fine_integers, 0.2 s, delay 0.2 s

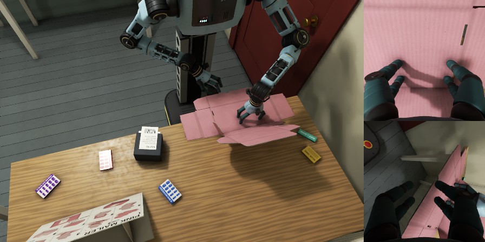R 243 10 12, 43 61 -66, 39 54 75, 40, tips 19 -28 131, 19 28 131, -19 28 131, -19 -28 131. L 453 116 16, 0 0 -100, 1 100 0, 84, tips 19 50 132, 19 -50 131, -19 -51 131, -19 49 131. Base. Camera 1014 -391 1140, -48 13 -87, 26 97 0
24261,989,1183,8184,25301,11379,3997,1854,-2812,13110,1857,2805,13118,-1857,2838,13098,-1857,-2794,13095,45256,11611,1645,-107,-31392,-31,8428,1858,5043,13158,1857,-5005,13120,-1857,-5071,13105,-1857,4940,13112,0,0,0

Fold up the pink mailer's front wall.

27108,1961,4064,8202,25432,11210,4002,1854,-2816,13106,1857,2826,13112,-1857,2878,13113,-1857,-2777,13081,45178,11797,892,-177,-31419,39,8308,1758,5036,13158,1857,-4900,13111,-1857,-5121,13100,-1857,5051,13113,-4,9,1
